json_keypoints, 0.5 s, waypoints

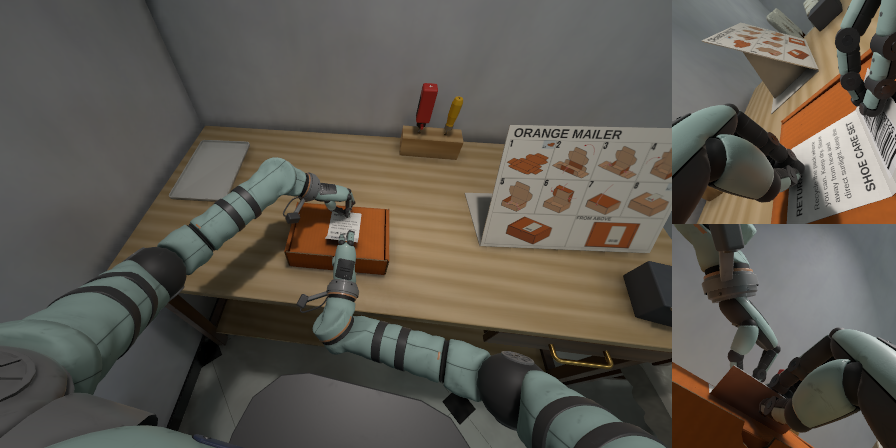R 471 90 96, 88 15 -46, 47 -13 87, 0, tips 14 30 104, 19 41 105, 3 44 106. L 556 104 84, 11 -26 -96, -38 88 -28, 0, tips 12 -39 102, 17 -42 105, 4 -39 104. Base. Head 13 48. Camera 115 19 641, 58 15 -80, 22 -98 -2
{"right": {"points": [366.1, 71.8, 150.8, 466.5, 91.0, 87.2, 476.2, 88.5, 104.8], "thumb": [13.5, 29.8, 104.3], "index": [19.0, 40.9, 105.1], "middle": [3.5, 44.4, 106.1]}, "left": {"points": [542.5, 134.8, 199.3, 552.0, 112.3, 81.4, 559.6, 94.7, 87.0], "thumb": [11.8, -38.6, 102.3], "index": [17.4, -41.8, 105.4], "middle": [3.6, -39.5, 103.7]}, "base": [0.0, 0.0, 0.000], "head": [0.220, 0.837]}

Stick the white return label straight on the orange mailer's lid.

{"right": {"points": [371.7, 69.9, 159.3, 461.5, 91.9, 76.2, 492.4, 83.7, 132.8], "thumb": [12.3, 4.6, 102.5], "index": [18.6, 62.7, 105.2], "middle": [3.5, 63.6, 104.9]}, "left": {"points": [543.4, 134.1, 191.7, 552.2, 111.9, 73.7, 559.8, 94.3, 79.3], "thumb": [14.8, -51.4, 96.4], "index": [16.3, -28.8, 99.5], "middle": [4.2, -34.9, 102.1]}, "base": [0.0, 0.2, 0.000], "head": [0.218, 0.837]}
